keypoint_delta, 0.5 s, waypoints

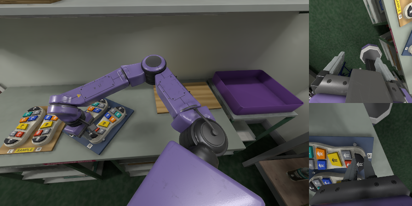R -302 499 245, 0 100 0, -27 0 -96, 23. L -546 288 -93, 0 100 0, 59 0 81, 94. Base. Head -54 48. Camera 1418, 0 75 67, 100 0 0

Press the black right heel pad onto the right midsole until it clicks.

R500504501495501478507501521 L500500500 B500500500
